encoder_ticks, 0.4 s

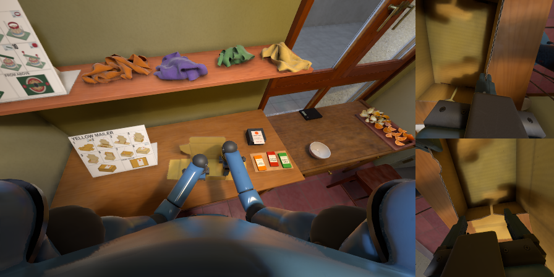R joints -16 5 91 1 -99 -74, 444 -111 82, -4 0 -100, 100 0 -4, 85. L joints -30 0 95 0 -95 -60, 385 37 67, 0 0 -100, -100 0 0, 2. Torso joints 819. Base. Head 0 56. Camera 97 0 913, 56 0 -83, 0 -100 0
1871,2107,3086,2055,925,1201,85,1705,2046,3128,2050,968,1368,2,819,0,0,2048,2048,2685

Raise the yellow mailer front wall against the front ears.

1872,2108,3071,2058,927,1199,85,1708,2047,3157,2050,939,1367,44,819,0,0,2048,2049,2685
